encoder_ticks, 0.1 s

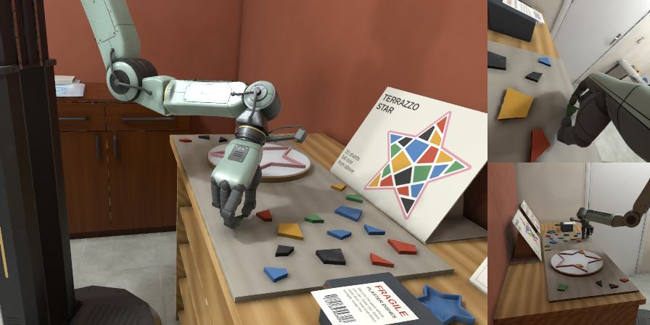R joints 18 17 79 -37 -96 89, 524 -279 26, 0 0 -100, -37 -93 0, 18, tips 22 30 129, 23 82 131, 8 53 77, -13 50 69. Torso joints 784. Base. Camera 564 -989 409, -5 94 -34, 99 8 7
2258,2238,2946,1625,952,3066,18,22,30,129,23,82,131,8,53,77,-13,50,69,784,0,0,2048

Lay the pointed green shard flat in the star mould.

2248,2224,3003,1623,935,3015,3,22,32,127,23,77,129,8,53,76,-13,52,68,784,0,0,2048
